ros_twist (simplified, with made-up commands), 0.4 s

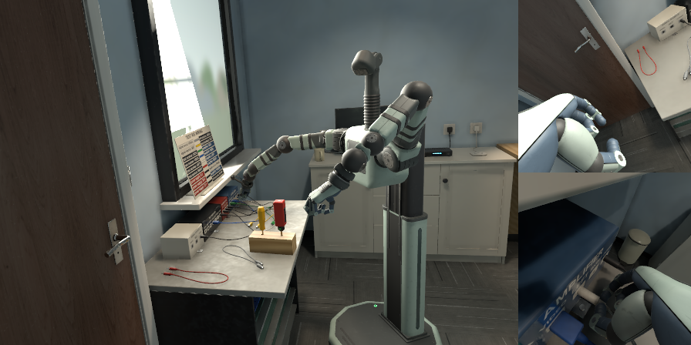R 501 -674 40, 48 -5 -87, -46 -86 -21, 0, tips 15 32 90, 17 47 92, 5 37 53, -8 37 47. L 476 382 306, -3 -17 -99, -99 16 0, 13, tips 14 -21 91, 14 -58 92, 6 -37 62, -8 -34 56. Base. Camera 925 1384 739, -25 -93 -25, -96 28 -8

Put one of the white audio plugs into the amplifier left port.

right_twist: {linear: {x: 0.007, y: -0.001, z: 0.004}, angular: {x: 0.00, y: 0.00, z: 0.00}}
right_gripper: {position: 0.000}
right_thumb: {thumb_x: 0.000, thumb_y: 0.000, thumb_z: 0.000}
right_index: {index_x: 0.000, index_y: 0.000, index_z: 0.000}
right_middle: {middle_x: 0.000, middle_y: 0.000, middle_z: 0.000}
right_ring: {ring_x: 0.000, ring_y: 0.000, ring_z: 0.000}
left_twist: {linear: {x: 0.000, y: 0.001, z: 0.000}, angular: {x: 0.00, y: 0.00, z: 0.00}}
left_gripper: {position: 0.014}
left_thumb: {thumb_x: 0.000, thumb_y: 0.000, thumb_z: 0.000}
left_index: {index_x: 0.000, index_y: 0.000, index_z: 0.000}
left_middle: {middle_x: 0.000, middle_y: 0.000, middle_z: 0.000}
left_ring: {ring_x: 0.000, ring_y: 0.000, ring_z: 0.000}
cmd_vel: {linear: {x: 0.000, y: 0.000}, angular: {z: 0.000}}
